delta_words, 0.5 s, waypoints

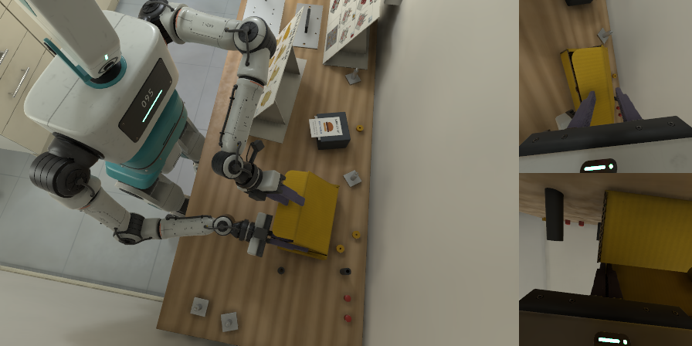R 106 917 83, 96 5 -27, 27 -2 96, 2. L 68 829 208, 65 74 -16, 72 -67 -18, 48. Base. Camera 1815, -3 94 34, 100 4 0

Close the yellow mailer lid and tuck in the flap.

R up 2 tipright 1 open 14 L right 0 tipaway 0 B500500500
